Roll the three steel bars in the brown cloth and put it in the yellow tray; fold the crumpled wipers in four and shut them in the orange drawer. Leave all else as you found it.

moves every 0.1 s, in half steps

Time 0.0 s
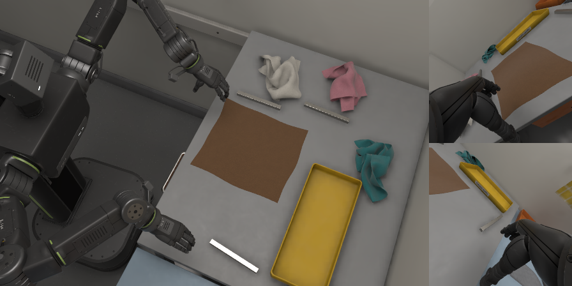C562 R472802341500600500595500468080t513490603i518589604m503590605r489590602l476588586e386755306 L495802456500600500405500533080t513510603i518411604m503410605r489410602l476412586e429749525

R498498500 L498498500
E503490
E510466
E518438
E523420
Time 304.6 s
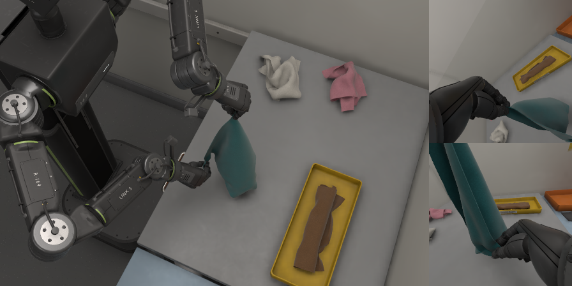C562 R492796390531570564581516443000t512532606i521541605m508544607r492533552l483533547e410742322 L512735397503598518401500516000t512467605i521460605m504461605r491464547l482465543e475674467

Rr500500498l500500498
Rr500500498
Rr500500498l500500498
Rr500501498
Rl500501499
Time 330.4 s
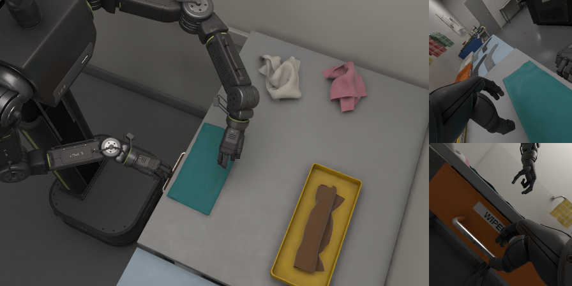C562 R456851408547587484582450473028t513519605i520560605m505560605r492534555l482533550e348804396 L508805403500600500533500594050t512492605i520430606m505429605r492466555l482467550e485746489

R502504499
R504510499
R506514498
R507516496
R507518496
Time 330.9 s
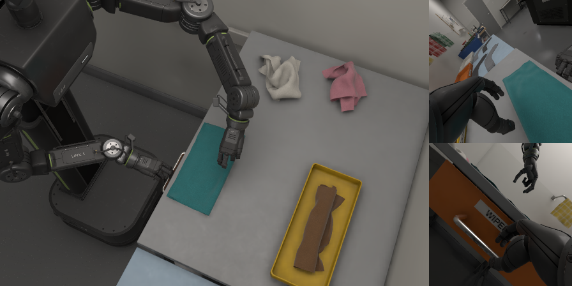C562 R457852408547587484582450473028t513519605i520560605m505560605r492534555l482533550e349804396 L508805403500600500533500594050t512492605i520430606m505429605r492466555l482467550e485746489

R507518496
R508520498e520504488
R510518497e524504481
R508518498e525504478
R507514496
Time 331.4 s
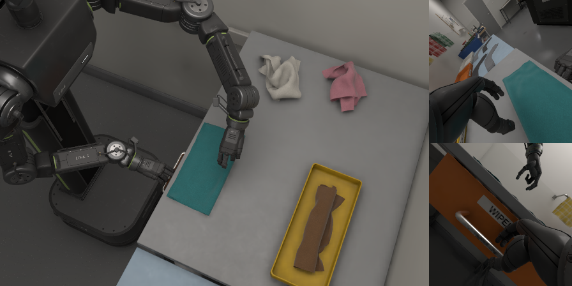C562 R459856407547587484582450473028t513519605i520560605m505560605r492534555l482533550e353805394 L508805403500600500533500594050t512492605i520430606m505429605r492466555l482467550e485746489

R504512499
R502506499
R500504500
hold
hold
hold
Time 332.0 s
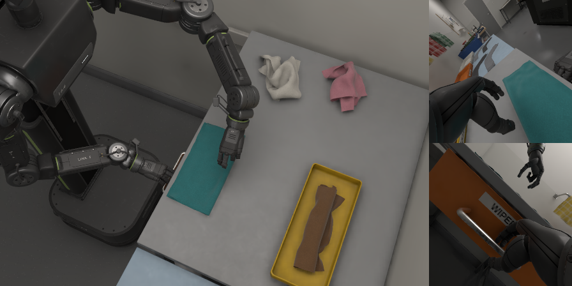C562 R460858407547587484582450473028t513519605i520560605m505560605r492534555l482533550e354805393 L508805403500600500533500594050t512492605i520430606m505429605r492466555l482467550e485746489

Rt500505500i500495500m500495500
hold
Rt500505500i500494500m500495500
Rt500505500i500494500m500495500
Rt500505500i500494500m500495500
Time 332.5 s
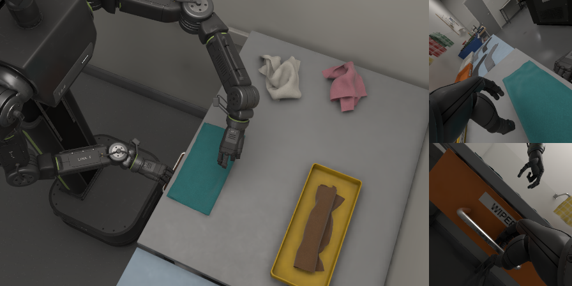C562 R460858407547587484582450473015t513525605i520552606m506553605r492534555l482533550e354805393 L508805403500600500533500594050t512492605i520430606m505429605r492466555l482467550e485746489

Rt500505500i500494500m500495500
Rt500505500i500494500m500495500
Rt500505500i500494500m500495500
Rt500505500i500494500m500495500
Rt500502500i500499499m500495500
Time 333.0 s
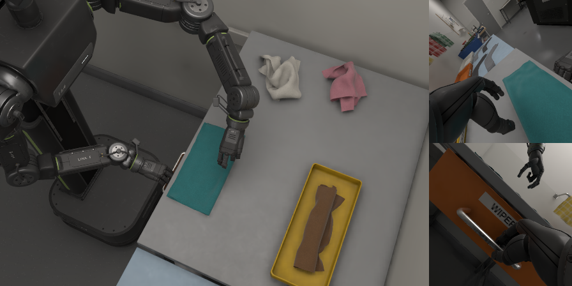C562 R460858407547587484582450473004t513530605i520547607m506546605r492534555l482533550e354805393 L508805403500600500533500594050t512492605i520430606m505429605r492466555l482467550e485746489

Rt500509497i499493497m500497498
Rt502525489i496484493m499491494r500500498l501500498
Rt505538477i494477488m498485489
Rt506541473i493476487m498484490r500500498
Rm498486491r500500498l500500498
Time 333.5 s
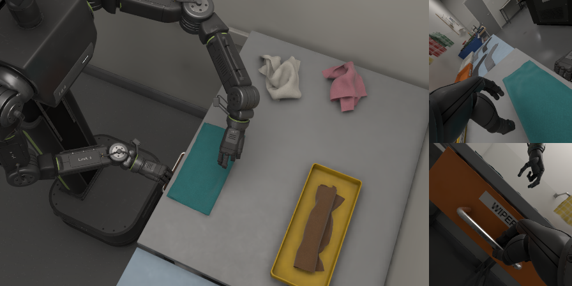C562 R460859407547587485582450472000t513534604i520544606m505540603r492534553l483533548e354805393 L508805403500600500533500594050t512492605i520430606m505429605r492466555l482467550e485746489

Ri493477487m498486491r500500498
Rm499488492r500500498l500500498
Rr500500498l501500498
hold
Ri493478488r500500498l500501498
hold
R496492501
R494492502m499489493r500501498l500501498
R489492505
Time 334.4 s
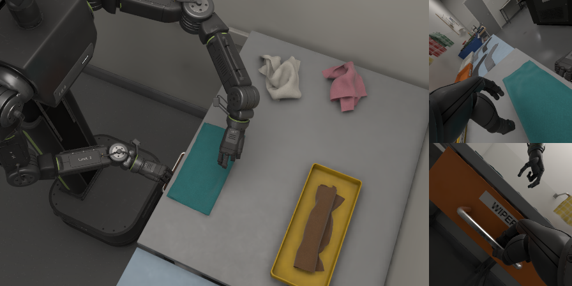C562 R460859407547587484582450472000t514534604i520544606m505540603r492534548l482534544e354805393 L508805403500600500533500594050t512492605i520430606m505429605r492466555l482467550e485746489

R485492506
R480492510
R476492511i493476487r500501499
R476492511
R476492511
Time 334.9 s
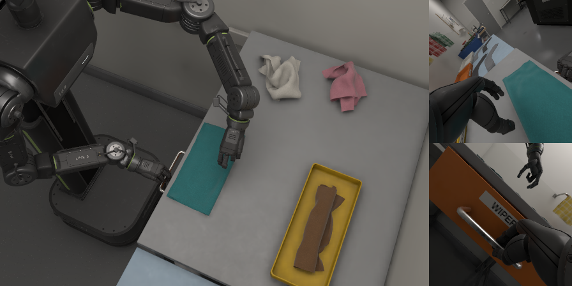C562 R457859408547587484582450472000t514534604i520544606m505540603r492536547l482535543e352805394 L508805403500600500533500594050t512492605i520430606m505429605r492466555l482467550e485746489

R476492511
R476492511
R478492510
R480492510
Rt504538474i493476486m499489493
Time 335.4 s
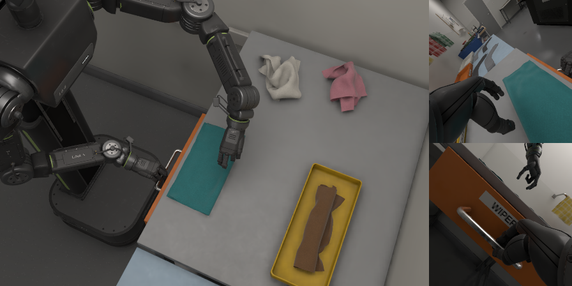C562 R454859409547587484582450472000t514534604i520544606m505540603r492536547l482535543e350804394 L508805403500600500533500594050t512492605i520430606m505429605r492466555l482467550e485746489

R489492505
hold
hold
R487492506
R479492508
R466492513501500502500
